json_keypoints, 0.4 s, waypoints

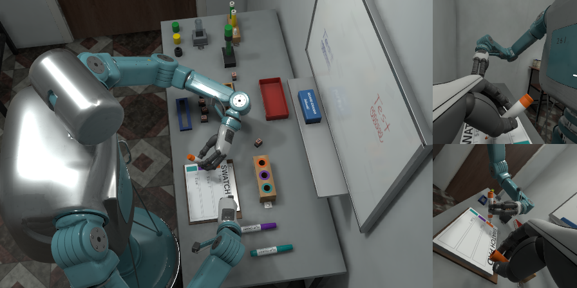R 431 -88 74, 7 30 -95, 19 93 31, 13, tips 15 32 124, 22 59 125, 5 60 125. L 376 93 80, -76 -23 -60, -12 97 -23, 13, tips 15 -31 125, 21 -60 125, 4 -60 125. Base. Camera 375 -581 1326, 4 51 -86, 99 -12 -3
{"right": {"points": [422.9, -123.3, 188.2, 427.6, -102.7, 69.0, 433.9, -72.4, 78.9], "thumb": [15.1, 32.2, 123.8], "index": [21.7, 59.4, 125.5], "middle": [4.7, 60.1, 124.8]}, "left": {"points": [467.1, 121.1, 152.6, 373.7, 109.0, 76.4, 377.6, 76.8, 84.0], "thumb": [15.2, -31.3, 124.7], "index": [21.4, -59.8, 125.0], "middle": [4.3, -59.5, 125.3]}, "base": [0.0, 0.0, 0.000]}

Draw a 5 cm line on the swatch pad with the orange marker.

{"right": {"points": [422.9, -123.3, 188.2, 428.8, -96.8, 70.9, 432.7, -78.2, 77.0], "thumb": [17.0, 47.2, 118.8], "index": [20.8, 49.1, 122.0], "middle": [4.7, 55.7, 122.8]}, "left": {"points": [468.7, 111.5, 140.1, 375.8, 93.5, 65.5, 377.9, 73.6, 70.5], "thumb": [16.4, -48.8, 119.4], "index": [20.8, -50.8, 122.0], "middle": [4.4, -51.8, 122.3]}}
